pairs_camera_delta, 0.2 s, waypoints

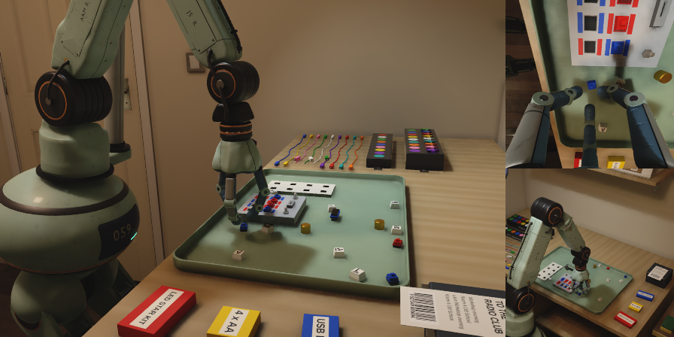R -25 87 834, 4 96 27, 69 17 -70, 27, tips 0 -21 147, 18 11 147, -19 11 146. Base. Camera 352, -4 -96 -27

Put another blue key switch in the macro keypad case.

position x=+5 y=+14 z=+3 rotation rx=-0.3 ry=-7.6 rz=-2.1 grip=-1 thumb thumb_x=+0 thumb_y=-1 thumb_z=+0 index index_x=+1 index_y=+0 index_z=+0 middle middle_x=+0 middle_y=+0 middle_z=+0 | base forward=+0 left=-1 turn_left=+0.0
